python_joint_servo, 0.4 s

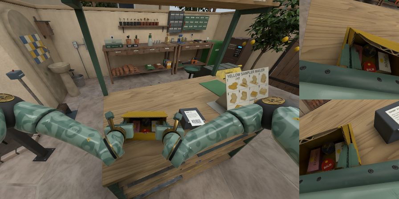R joints 96 24 -115 127 53 -116 157, 504 -80 107, 87 0 -49, -4 -100 -6, 2. L joints 100 31 -121 130 48 -111 157, 509 126 111, 88 3 -48, 6 -100 6, 2. Torso joints 285. Base. Head 0 37. Camera 174 0 515, 80 0 -60, 0 -100 0
right.servo_j([1.676, 0.419, -2.014, 2.213, 0.921, -2.025, 2.746])
right.gripper.move(0.002)
left.servo_j([1.752, 0.543, -2.104, 2.277, 0.842, -1.941, 2.739])
left.gripper.move(0.002)
torso.move(0.285)
base.move(0.000, 0.000, 0.000)
head.move(0.001, 0.648)

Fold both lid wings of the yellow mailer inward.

right.servo_j([1.681, 0.418, -2.012, 2.213, 0.924, -2.021, 2.736])
right.gripper.move(0.000)
left.servo_j([1.755, 0.541, -2.103, 2.273, 0.852, -1.935, 2.729])
left.gripper.move(0.024)
